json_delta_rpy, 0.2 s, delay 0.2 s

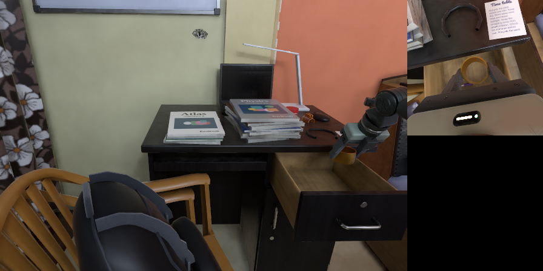R 799 144 178, 54 1 -84, 1 -100 0, 66. Camera 61 640 545, 93 -3 -38, -3 -100 1

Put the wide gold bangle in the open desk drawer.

{"arm": {"position": {"x": 0.1, "y": -0.1, "z": -20.4}, "grip": 0.51}}
